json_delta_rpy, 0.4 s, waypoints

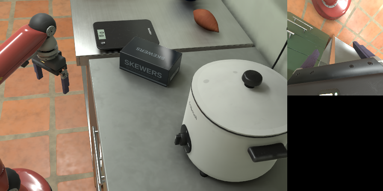R 337 -18 813, 0 0 -100, 0 100 0, 110. Camera -216 -690 1584, 62 35 -70, 55 -84 7

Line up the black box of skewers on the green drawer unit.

{"arm": {"position": {"x": 0.6, "y": -0.1, "z": 7.6}}}
